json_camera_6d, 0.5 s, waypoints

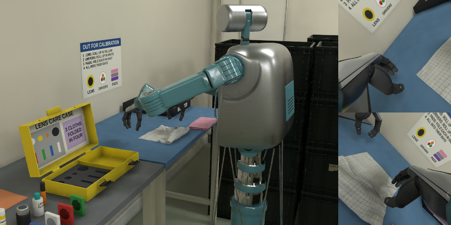R 32 27 2081, -6 96 28, -94 -15 32, 45, tips 15 17 124, 21 77 125, 4 77 126. L -177 71 1928, -4 96 28, 79 21 -58, 40, tips 14 -20 124, 21 -74 125, 4 -75 125. Base. Camera 1462, 1 -97 -26
{"right": {"position": [0.032, 0.027, 2.081], "rotation": [-0.346, 0.240, -0.907, -0.936, -0.149, 0.318], "gripper": 0.045, "thumb": [0.015, 0.017, 0.124], "index": [0.021, 0.077, 0.125], "middle": [0.004, 0.077, 0.126]}, "left": {"position": [-0.177, 0.071, 1.928], "rotation": [0.618, -0.199, 0.761, 0.785, 0.206, -0.584], "gripper": 0.040, "thumb": [0.014, -0.020, 0.124], "index": [0.021, -0.074, 0.125], "middle": [0.004, -0.075, 0.125]}, "base": [0.000, 0.000, 0.000]}

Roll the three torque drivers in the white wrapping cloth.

{"right": {"position": [0.044, 0.034, 2.042], "rotation": [-0.362, 0.237, -0.902, -0.922, -0.233, 0.309], "gripper": 0.052, "thumb": [0.015, 0.013, 0.124], "index": [0.021, 0.080, 0.125], "middle": [0.004, 0.081, 0.126]}, "left": {"position": [-0.177, 0.080, 1.893], "rotation": [0.759, -0.164, 0.630, 0.646, 0.309, -0.698], "gripper": 0.040, "thumb": [0.015, -0.020, 0.124], "index": [0.021, -0.074, 0.125], "middle": [0.004, -0.075, 0.125]}, "base": [0.000, 0.000, 0.000]}
